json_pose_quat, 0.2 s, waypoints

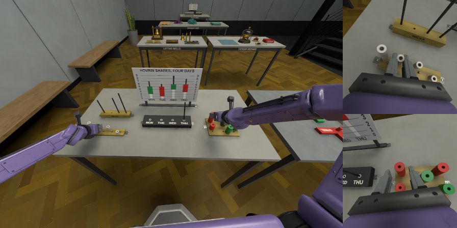R 584 -311 107, 74 3 -67, 3 -100 0, 48. L 590 406 54, 74 4 -67, 5 -100 0, 18. Base. Head -4 46. Camera 129 -7 609, 69 -5 -72, -8 -100 0
{"right": {"position": [0.584, -0.311, 0.107], "rotation": [0.007, -0.914, -0.016, -0.405], "gripper": 0.048}, "left": {"position": [0.590, 0.406, 0.054], "rotation": [0.011, -0.914, -0.024, -0.405], "gripper": 0.018}, "base": [0.000, 0.000, 0.000], "head": [-0.077, 0.805]}

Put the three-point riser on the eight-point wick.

{"left": {"position": [0.590, 0.406, 0.056], "gripper": 0.008}}
